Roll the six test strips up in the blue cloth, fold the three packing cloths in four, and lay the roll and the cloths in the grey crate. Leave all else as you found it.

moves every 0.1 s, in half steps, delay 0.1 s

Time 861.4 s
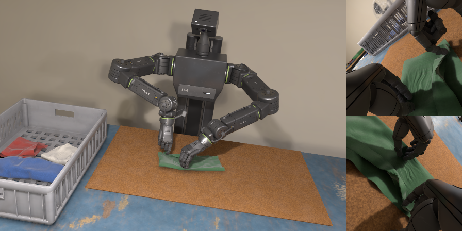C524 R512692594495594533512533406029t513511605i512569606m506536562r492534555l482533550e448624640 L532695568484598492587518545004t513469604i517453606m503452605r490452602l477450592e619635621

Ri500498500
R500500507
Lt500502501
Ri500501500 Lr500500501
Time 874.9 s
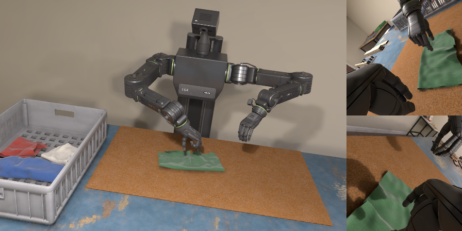C524 R538683580500600500599500511028t513511605i513567605m506536562r492534555l482533550e467637631 L591667588492599493570511571005t513470605i517453606m503452605r490452603l477450592e664621659

Rt500482499i501522497m499509519r500501513l500499504
Rt500468493i504534490m498538534r498521536l499506525
Rt500466486i505532487m499566525r496557538l495534538
Rt499476486i503518490m500564507r497572518l490566520
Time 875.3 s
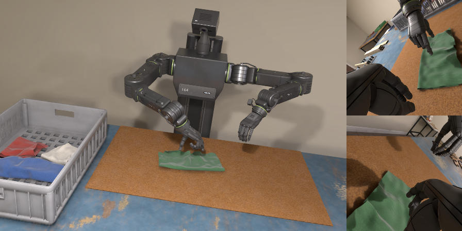C524 R538683580500600500599500511076t512487602i515595599m504557592r490542583l482533566e467637631 L591667588492599493570511571005t513470605i517453606m503452605r490452603l477450592e664621659

Ri502510493m499540493r500557496l493566494
Rt501495495l496537484
Rt501498497r501509494l501511490
Rt501502502i500497503m500497503r501497503l503497503
